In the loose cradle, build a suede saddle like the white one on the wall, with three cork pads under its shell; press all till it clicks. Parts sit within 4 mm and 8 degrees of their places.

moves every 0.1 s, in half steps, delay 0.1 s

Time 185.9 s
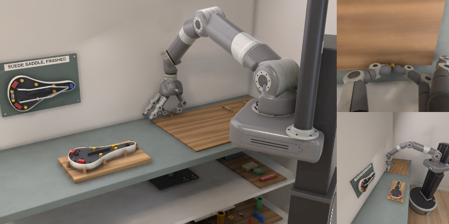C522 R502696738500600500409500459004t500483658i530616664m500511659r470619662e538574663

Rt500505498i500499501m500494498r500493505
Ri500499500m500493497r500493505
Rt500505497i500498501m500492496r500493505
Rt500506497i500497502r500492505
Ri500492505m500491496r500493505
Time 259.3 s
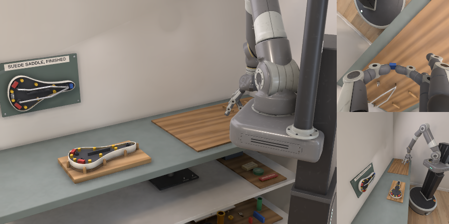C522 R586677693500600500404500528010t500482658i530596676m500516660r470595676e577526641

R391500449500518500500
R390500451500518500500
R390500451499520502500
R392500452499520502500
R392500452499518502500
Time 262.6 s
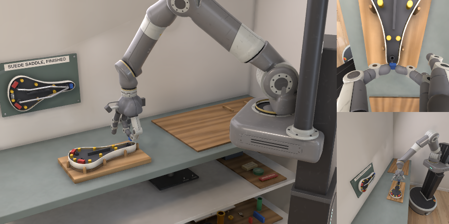C522 R463682639500600500450500587010t500482658i530596676m500516660r470595676e513542592

R500520500
R500512500
hold
hold
Rt500509495i500501499m500486493r500502500
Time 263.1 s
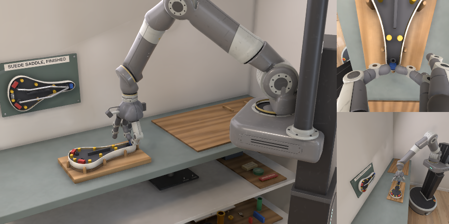C522 R463686639500600500450500587010t500482658i530596676m500516660r470595676e511544593

Rt500517490i500505497m500475484r500505498
R500506500t500525483i500504498m500464472
R500512500t500526481i500501500m500462470r500500499
R500522500i500497501r500497501
R500532500m500461470
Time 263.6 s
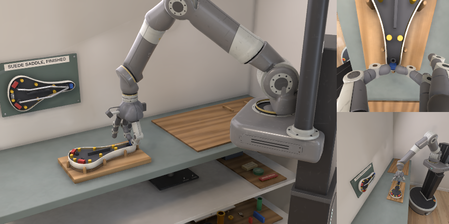C522 R463686639499600500450500587010t500483658i530599674m500516660r470598674e511544594

R500540500501498498500i500497501m500461469r500497502
R500544500
R500544500
Rt500526484m500461472
R501528498
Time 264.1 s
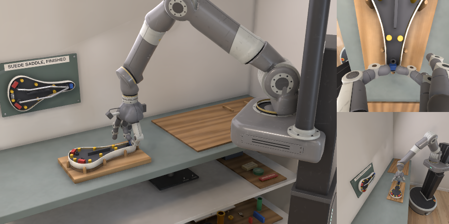C522 R463687639499600500450499586012t500482655i530595676m500517658r470595676e510545594

R503514499
R503502499
R503492499
R502492501m500461469
R500494500
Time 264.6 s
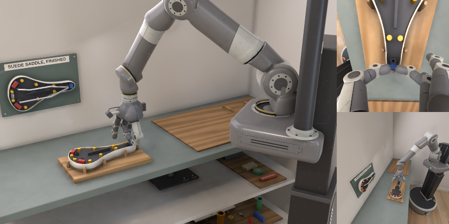C522 R463686639500600500449500586010t500483659i530595676m500516661r470595676e511544593

hold
R500498500
Rt500526480m500461467
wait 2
R500504500t500514491m500477486
R500506500t500500499m500499500
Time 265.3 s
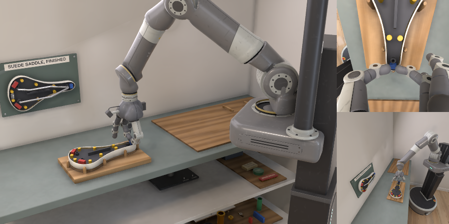C522 R463686639500600500449500586010t500483659i530595676m500516661r470595676e512544593

R500504500t500498500m500501500
R500500500t500497500m500503500
R500486500t500496500m500505500
R500472500t500495500i500505498m500503500r500505497
R500468500t500497500i500517491r500516491
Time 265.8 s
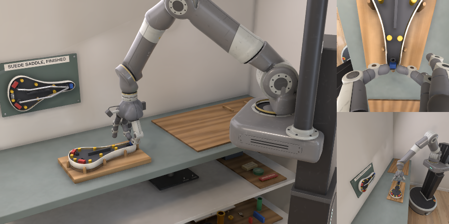C522 R463684639500600500449500586016t500480659i530595676m500519661r470595676e512543593

R500472500t500499499i500520488r500520488
R500484500i500518488m500499499r500519488
R500494500t500501500i500513490r500514490
Ri500509493r500509493
hold
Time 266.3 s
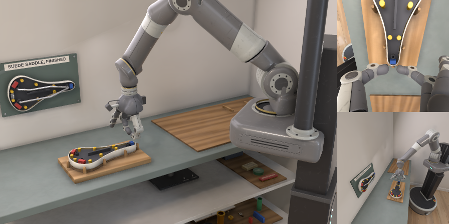C522 R463679639500600500449500586017t500478658i530621659m500519660r470621660e515540592

Ri500503498r500503497
Ri500501499
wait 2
R511490505500506500500
R525484514500512500500
R549486527500520500500
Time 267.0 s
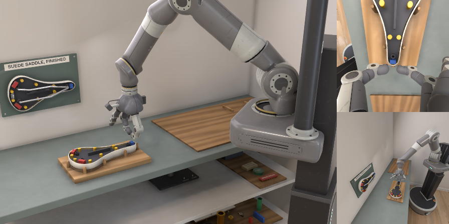C522 R464678640500600500452500588017t500479658i530624657m500519660r470624657e516538592

R569494541500530500500e517482510
R586498553500538500500e518482517
R599500557500542500500e521482525
R605500560500544500500
R605500560500544500500
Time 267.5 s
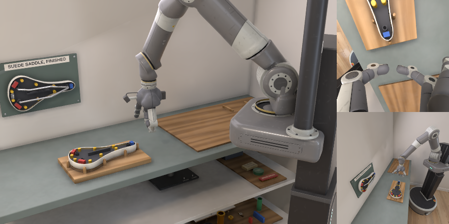C522 R487677653500600500483500599017t500479658i530624657m500519660r470624657e522533598

R602500561500544500500
R602500561498544499500
R602500561499544497500
R602500561501544498500
R603500559501544498500
